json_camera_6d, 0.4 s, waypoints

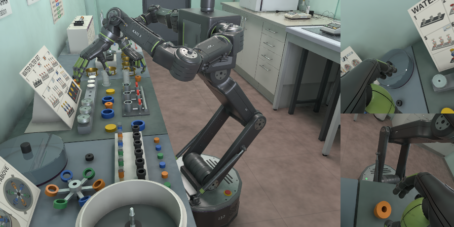R -197 -259 1672, -1 88 47, 94 17 -30, 52, tips 15 13 124, 24 80 125, 7 81 125, -10 41 66, -21 39 59. L -284 -142 1038, 0 88 47, 90 -20 38, 96, tips 15 12 123, 21 -106 124, 4 -106 125, -13 -107 122, -28 -104 102. Base. Camera 1409, 1 -88 -47
{"right": {"position": [-0.197, -0.259, 1.672], "rotation": [0.345, -0.436, 0.831, 0.939, 0.166, -0.302], "gripper": 0.052, "thumb": [0.015, 0.013, 0.124], "index": [0.024, 0.080, 0.125], "middle": [0.007, 0.081, 0.125], "ring": [-0.010, 0.041, 0.066], "little": [-0.021, 0.039, 0.059]}, "left": {"position": [-0.284, -0.142, 1.038], "rotation": [-0.432, -0.424, 0.796, 0.902, -0.201, 0.383], "gripper": 0.096, "thumb": [0.015, 0.012, 0.123], "index": [0.021, -0.106, 0.124], "middle": [0.004, -0.106, 0.125], "ring": [-0.013, -0.107, 0.122], "little": [-0.028, -0.104, 0.102]}, "base": [0.000, 0.000, 0.000]}

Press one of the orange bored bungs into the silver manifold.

{"right": {"position": [-0.197, -0.242, 1.685], "rotation": [0.345, -0.441, 0.828, 0.938, 0.169, -0.301], "gripper": 0.052, "thumb": [0.015, 0.013, 0.124], "index": [0.024, 0.080, 0.125], "middle": [0.006, 0.081, 0.125], "ring": [-0.010, 0.041, 0.066], "little": [-0.021, 0.039, 0.059]}, "left": {"position": [-0.283, -0.142, 1.038], "rotation": [-0.432, -0.425, 0.795, 0.902, -0.200, 0.383], "gripper": 0.096, "thumb": [0.015, 0.012, 0.123], "index": [0.021, -0.106, 0.124], "middle": [0.004, -0.106, 0.125], "ring": [-0.013, -0.107, 0.122], "little": [-0.028, -0.104, 0.102]}, "base": [0.000, 0.000, 0.000]}
